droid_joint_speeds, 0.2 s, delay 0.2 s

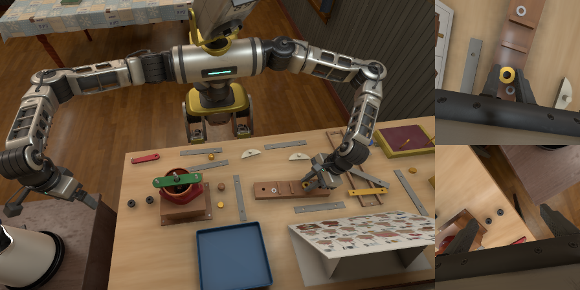R joints 119 68 -111 82 -81 97 33, 447 -454 223, 0 0 -100, -37 -93 0, 107. L joints 73 68 -86 101 -76 66 -64, 421 265 54, 0 -42 -91, -100 0 0, 25. Torso joints 384. Base. Camera 745 -62 827, -57 3 -82, 12 99 -4

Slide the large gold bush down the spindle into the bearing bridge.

[0.00, 0.00, 0.00, -0.01, 0.00, 0.00, -0.01, 0.03, 0.29, -0.15, 0.18, 0.24, 0.04, 0.30, 0.51, 1.00, 0.000, 0.000, 0.000, 0.00]
